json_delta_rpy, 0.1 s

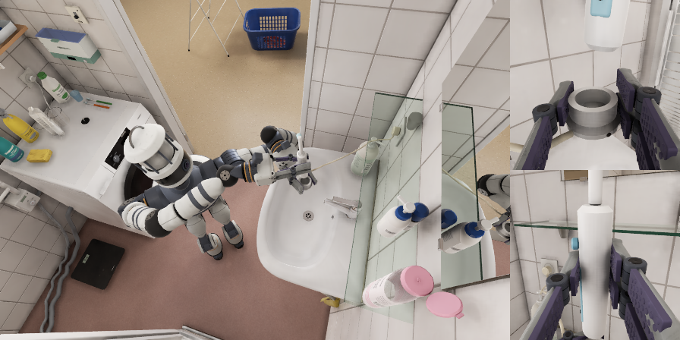R 318 368 1333, 38 92 10, 92 -38 0, 25. L 330 379 1206, 100 4 -3, 4 -100 0, 43. Camera 651 102 2053, -46 16 -87, 46 88 -9

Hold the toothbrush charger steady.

{"right": {"position": {"x": 0.4, "y": 1.2, "z": -6.3}, "grip": 0.00}, "left": {"grip": 0.28}}
